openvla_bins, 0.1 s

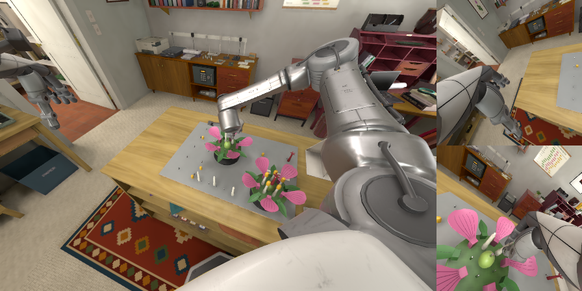R 80 -53 783, 4 60 80, 40 -74 54, 0, tips 17 40 134, 18 60 135, 7 48 68, -11 47 60. L -398 -92 374, 0 68 73, 42 66 -62, 104, tips 9 10 133, 25 -112 135, 6 -113 135, -11 -113 131. Base. Head -25 47. Camera 695, 0 -68 -73

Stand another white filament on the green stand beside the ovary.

129 129 129 128 128 128 1 128 128 128 128 128 128 128 128 128 128 128 128 128 128 128 128 128 128 255 128 128 128 128 128 128 128 128 128 128 128 128 128 128 128 128 128
